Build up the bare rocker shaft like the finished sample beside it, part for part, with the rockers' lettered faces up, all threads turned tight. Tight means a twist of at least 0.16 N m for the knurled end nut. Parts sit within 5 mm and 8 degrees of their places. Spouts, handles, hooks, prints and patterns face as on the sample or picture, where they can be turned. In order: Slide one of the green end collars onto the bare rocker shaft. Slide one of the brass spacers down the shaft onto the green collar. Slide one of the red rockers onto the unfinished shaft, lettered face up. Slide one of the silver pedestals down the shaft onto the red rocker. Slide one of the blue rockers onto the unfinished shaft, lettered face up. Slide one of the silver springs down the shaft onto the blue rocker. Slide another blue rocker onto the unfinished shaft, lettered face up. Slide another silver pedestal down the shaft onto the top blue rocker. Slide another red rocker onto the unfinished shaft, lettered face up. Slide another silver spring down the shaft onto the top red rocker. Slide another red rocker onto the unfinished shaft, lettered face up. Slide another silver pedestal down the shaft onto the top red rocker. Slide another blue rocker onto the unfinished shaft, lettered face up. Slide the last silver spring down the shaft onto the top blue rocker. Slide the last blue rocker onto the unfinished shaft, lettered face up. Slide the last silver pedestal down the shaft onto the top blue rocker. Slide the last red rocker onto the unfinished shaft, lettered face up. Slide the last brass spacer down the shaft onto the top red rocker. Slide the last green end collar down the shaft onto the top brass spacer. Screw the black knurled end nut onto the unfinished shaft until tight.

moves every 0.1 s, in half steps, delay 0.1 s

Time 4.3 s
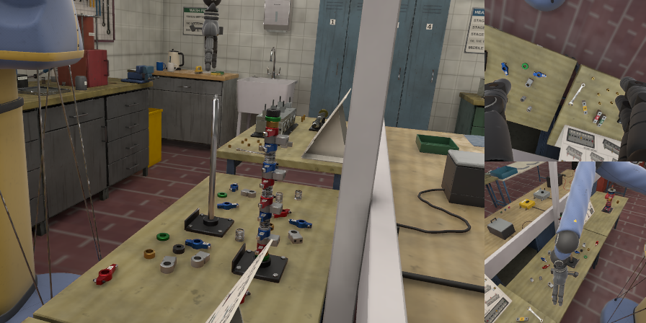C516 R464530707500600500498500600152t500408677i515590678m485590678e450396609

hold
hold
hold
hold
hold
B505502500
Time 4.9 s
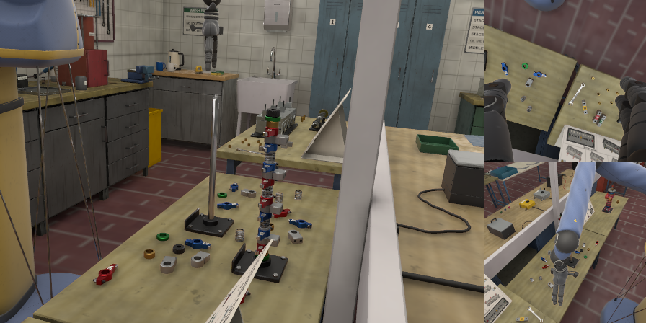C516 R464529707500600500498500600152t500408677i515590678m485590678e450395609

B514504499
B523507499
B531510499
B537512499
B539513498
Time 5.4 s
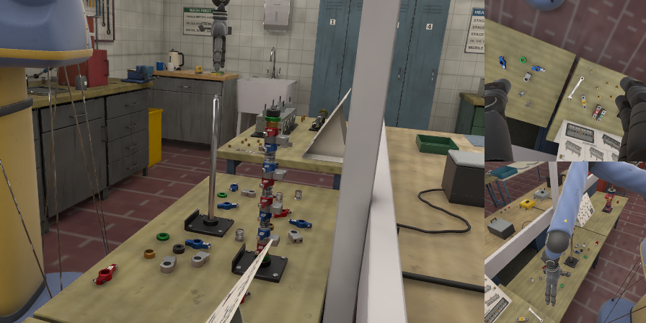C516 R475529710500600500498500600152t500408677i515590678m485590678e459396612

B537512498
B533511499
B525508499
B515505499
hold
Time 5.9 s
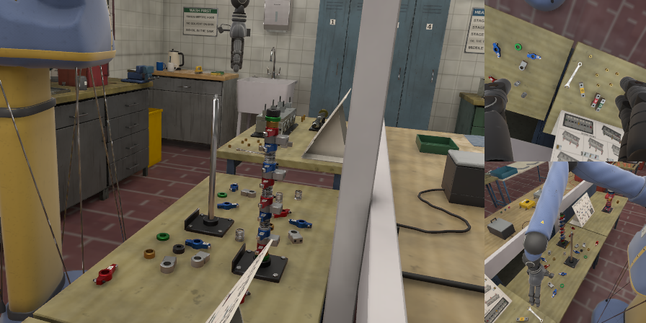C516 R493530715500600500499500600152t500408677i515590678m485590678e476395617

hold
hold
hold
hold
hold
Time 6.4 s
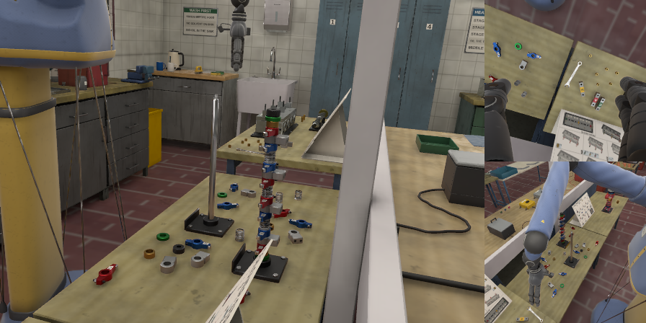C516 R492529715500600500499500600152t500408677i515590678m485590678e478395617

hold
hold
hold
hold
hold
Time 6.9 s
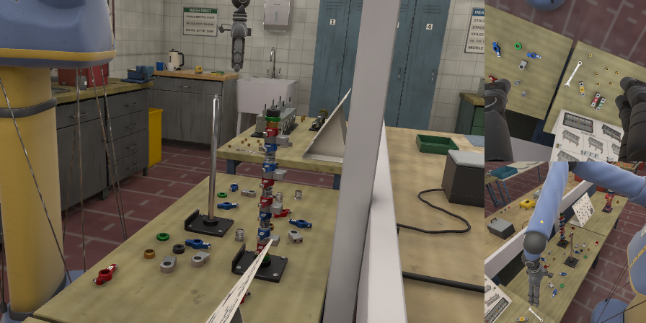C516 R493529715500600500499500600152t500408677i515590678m485590678e478395617

hold
hold
hold
hold
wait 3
R496518488500498500500t500506500i500494500m500494500
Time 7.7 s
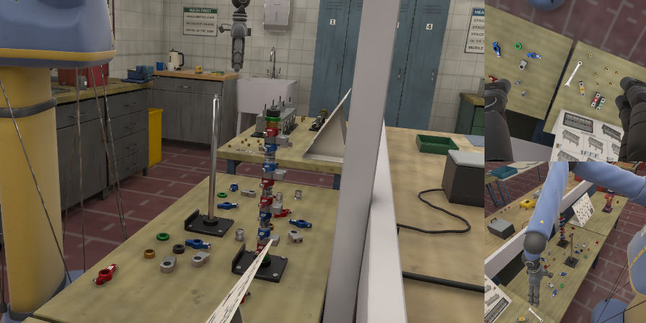C516 R493529715500600500499500600152t500408677i515590678m485590678e478395617

R496542475t500512500i500488500m500488500
R494568458500494500500t500511500i500489500m500489500
R492584445500492500500t500509499i500490499m500490499e521546471
R493596438500490500500t500507499i500489499m500489499e523552466
R491602435500488500500t500506500i500489500m500489500e523558466
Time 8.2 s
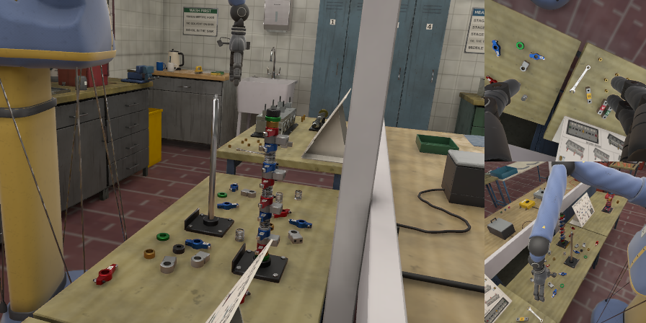C516 R492545705500600500494500600130t500423677i515575678m485575678e481402612

R490604436500488500500t500506500i500488500m500488500e522560464
R490604436499488498500t500507500i500487500m500487500e521564467
R492604437499486498500t500508500i500488500m500488500e519566468
R491604437500486500500t500508500i500488500m500488500e517564467
R490604436500486500500t500509500i500488499m500488499e515568468
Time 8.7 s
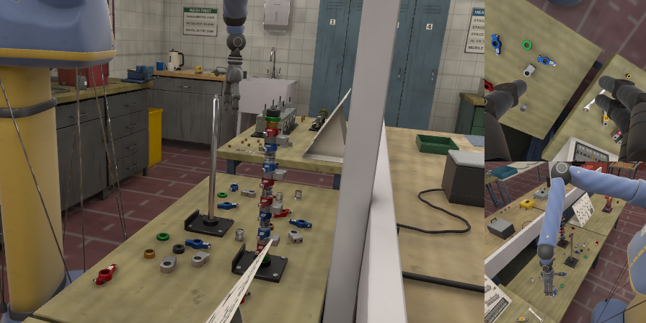C516 R491571689500600500483500599103t500432677i515558678m485558678e487418603

R489604434499486498500t500509500i500488494m500488494e513568469
R490602436501486497500t500510500i500488488m500488488e511568472
R489602434499486498500t500510500i500488484m500488484e510570466
R490602436500486500500t500510499i500496493m500496493e507574470
R490604436500488500500t500512491i500497494m500497494e504574473
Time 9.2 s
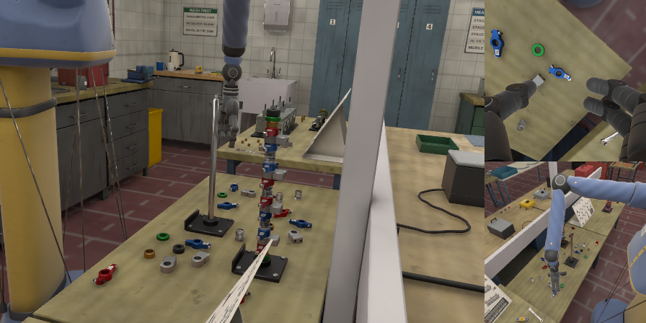C516 R488602670500600500469500595065t500448677i515536664m485536664e490435595

R490602436499488498500t500512486
R491598437501488497500t500511486i500501500m500501500
R491596442502490499500t500509498i500496498m500496498e489628404
R492592444500492500500t500496505i500500499m500500499e478652381
R492578450499494498500t500498500e473628408
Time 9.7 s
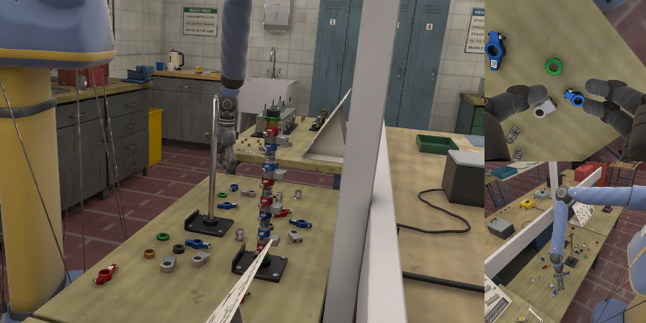C516 R486629653500600500460500591046t500465664i515533661m485533661e490458583

R494558471499496498500t500499494e476588440
R496530488e486550471
Re494518488
Rt500501498
hold
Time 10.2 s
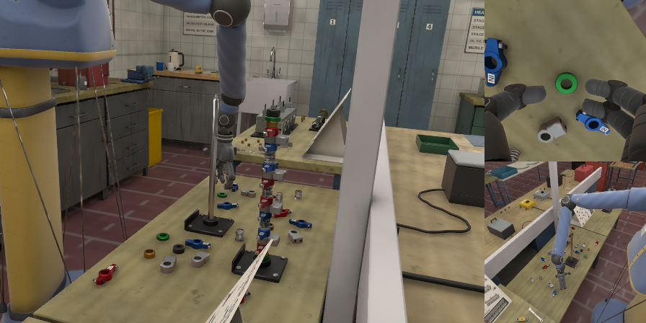C516 R486640647500600500457500590049t500463660i515535660m485535660e485478569

R498498501
hold
hold
R497496504
hold
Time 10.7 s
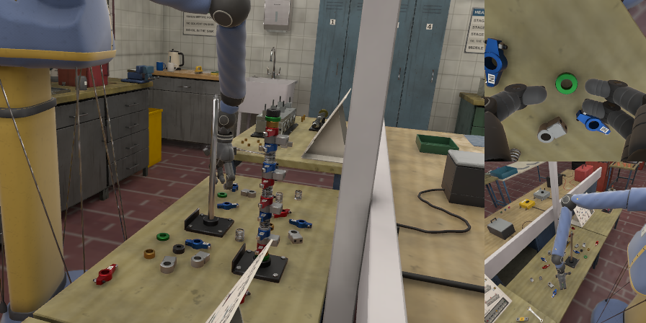C516 R486640647500600500457500590048t500464659i515535660m485535660e485479569

hold
hold
R503518505502498499500e491532491
R506540508e481564485
R505548504e476578483
R501540502e476568483
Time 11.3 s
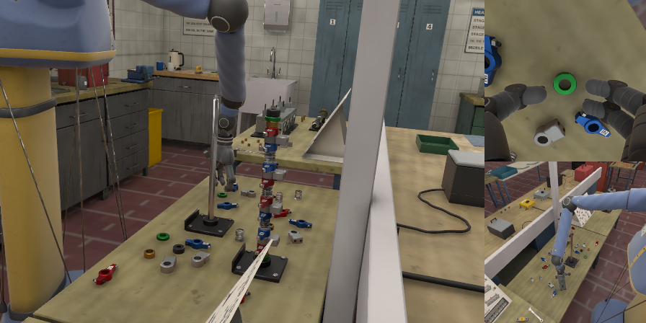C516 R486644648500600500456500590048t500464659i515535660m485535660e483485567

R498530501e484544490
R496522502e491526500
R497510504e496512502
Re496510502
hold
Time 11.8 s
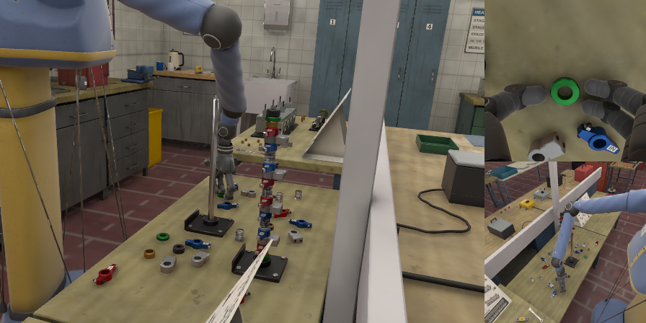C516 R487651648500600500456500590047t500464658i515534659m485534659e480494565

hold
R498502501
R498500501t500503500i500497501m500497501
R498498501t500511501i500489501m500489501
Ri500489501m500489501
Rt500512500i500488500m500488500
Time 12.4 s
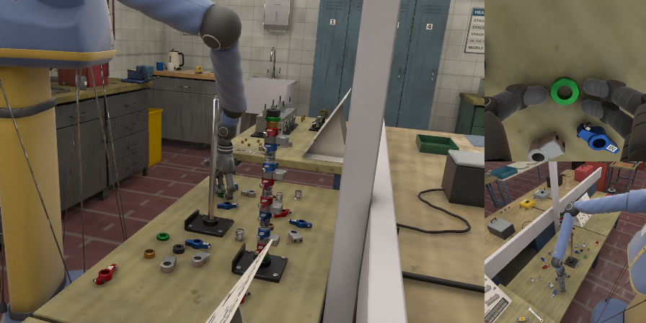C516 R487651649500600501456499590040t500468658i515530660m485530660e480494565

Rt500497500i500501500m500488500
Rt500498499i500498499m500501500
Rt500501498i500497498m500502499
Rt500505497i500495498m500502498
Ri500496499
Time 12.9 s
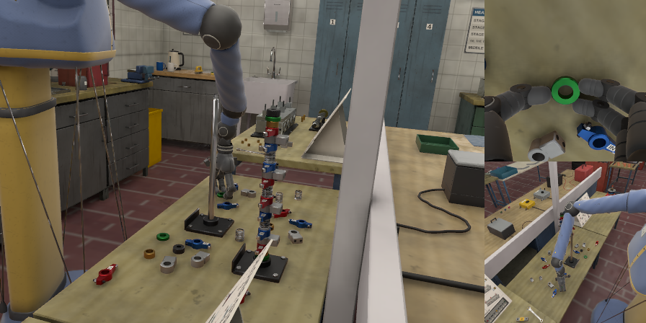C516 R487650648500600501456500590031t500471659i515526660m485522660e480494565

Rt500505499i500494499m500496499
hold
hold
R498500501m500498499
R498498501
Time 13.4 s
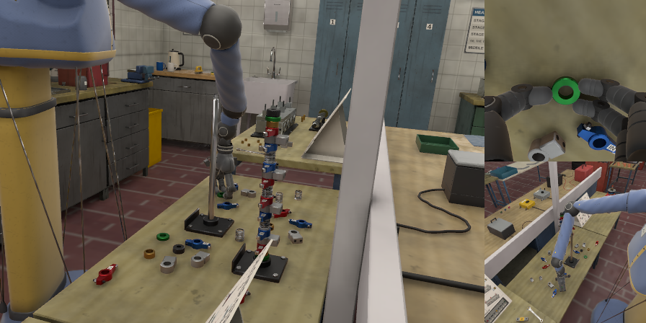C516 R487650648500600501456500590029t500472658i515526660m485521659e480494565

R498492501
R497482499
R498464496500498500500
R498444487500494500500
R499418471498484501500e511436465
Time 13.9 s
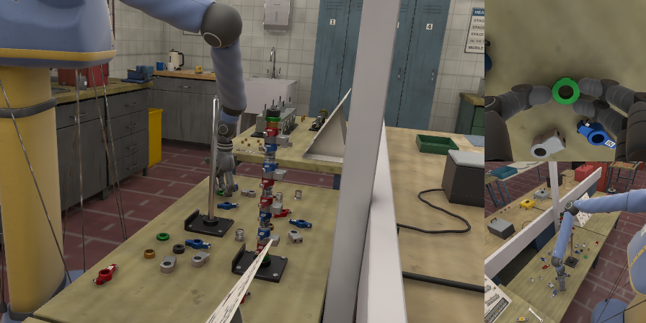C516 R487647648500600501456499590029t500472659i515526661m485521659e480492563

R495398455498476501500e512412453
R496384444500470500500e506398436
R495382437500464500500e498398429
R494380436498460501500e492394428
R492380437498458501500e486396433
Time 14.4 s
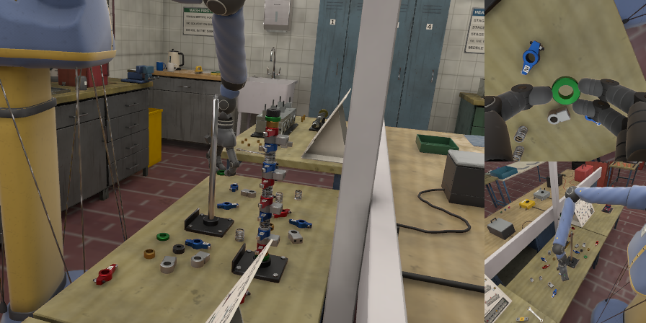C516 R486621636501600501437500578029t500472659i515526661m485521659e482469549

R492378439499454503500e476404422
R491380437499454503500e463428409
R492380437498454501500e456428410
R491378435498454501500
R492380437496454502500
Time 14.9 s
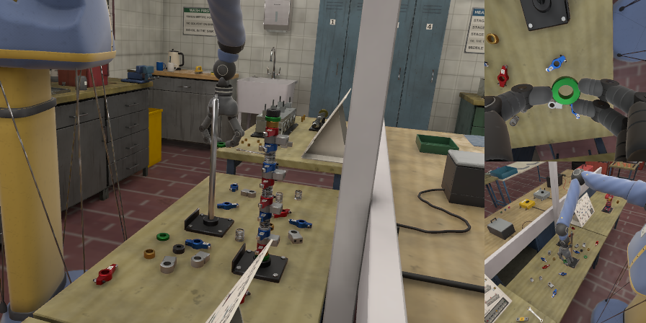C516 R484590618501600501411501546029t500472659i515526661m485521659e474445527

R491382437496456502500
R492380437498458501500e438412431
R491382435499460503500e432414432
R490384436499464503500
R491394437498470501500
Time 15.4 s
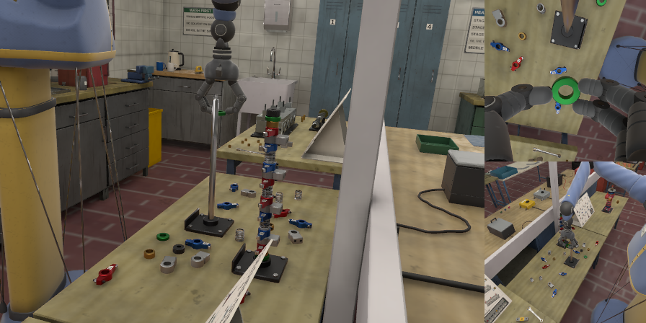C516 R482559601501600501400501508029t500472659i515526661m485521659e459422508

R491418446498478501500
R493444461498486501500
R497470481
R500488496498498501500i500494497m500499500
R499498503
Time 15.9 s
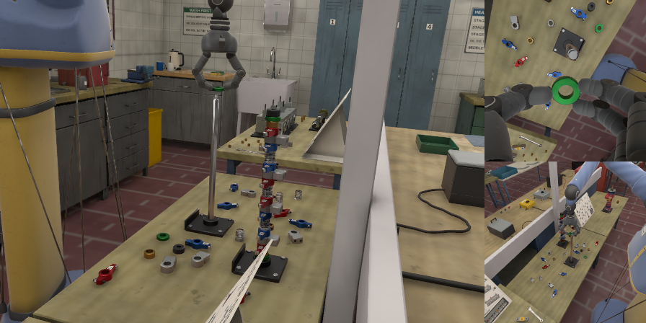C516 R480540588501600501400501490029t500472659i515526661m485521659e444412495

R497498504498500501500
R496498500e496496497
R495496487
R495496473
R495498460
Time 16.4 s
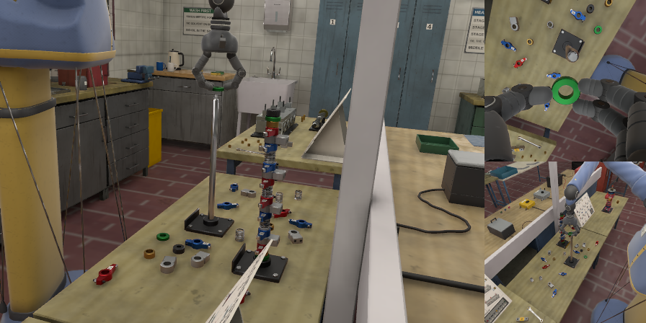C516 R481540587500600500400500490029t500472659i515526661m485521660e444411495

R495498455
R495498464
R496498479
R498504492
R498510501
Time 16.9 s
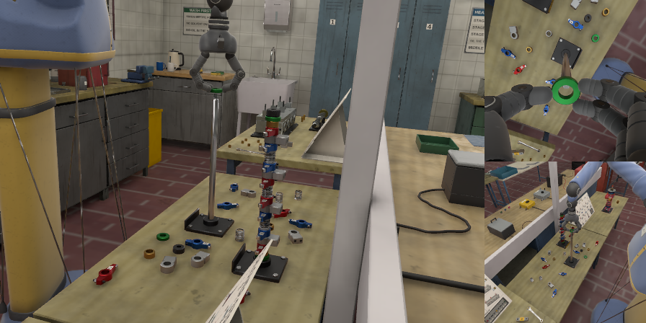C516 R480540577500600501400500490029t500472659i515526661m485521660e436414487

R497518504e505508502
R497524504
R497526504
R496526502
R498524501
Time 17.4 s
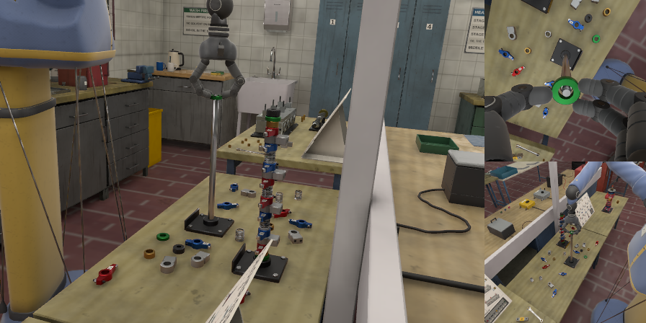C516 R480546577500600500400500490029t500472659i515526660m485521660e438416488

R498524501503500501500
R497524504512500505500e477546469
R496524502523500511500e451570444
R497524499534500514500
R497524499541500515500
